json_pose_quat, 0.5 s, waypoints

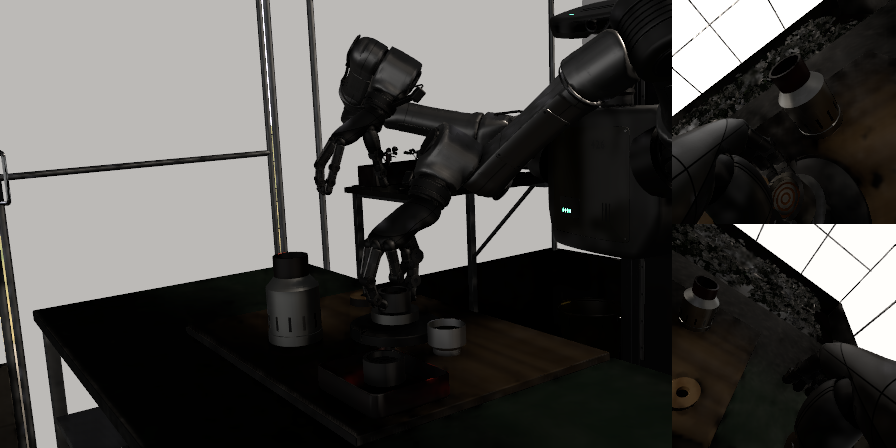R 558 -131 207, 0 0 -100, 100 0 0, 104, tips 9 -10 133, 25 112 135, 7 113 135, -11 113 131. L 635 178 69, 0 0 -100, -97 -25 0, 41, tips 14 -20 134, 27 -77 136, 7 -78 135, -11 -47 60. Camera 1082 1141 351, -35 -92 -16, -93 36 -6
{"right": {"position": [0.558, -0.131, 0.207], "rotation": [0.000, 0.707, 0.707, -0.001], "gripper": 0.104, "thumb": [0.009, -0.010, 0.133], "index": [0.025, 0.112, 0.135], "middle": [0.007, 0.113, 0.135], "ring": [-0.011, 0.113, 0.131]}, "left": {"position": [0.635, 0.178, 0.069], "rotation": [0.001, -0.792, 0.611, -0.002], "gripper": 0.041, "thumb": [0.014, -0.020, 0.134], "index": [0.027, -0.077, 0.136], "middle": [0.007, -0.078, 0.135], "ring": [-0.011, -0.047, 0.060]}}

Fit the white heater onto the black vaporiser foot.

{"right": {"position": [0.559, -0.131, 0.206]}, "left": {"position": [0.635, 0.178, 0.061], "rotation": [-0.002, -0.792, 0.610, 0.001], "gripper": 0.027, "thumb": [0.018, -0.060, 0.121], "index": [0.023, -0.057, 0.130], "middle": [0.006, -0.058, 0.128]}}
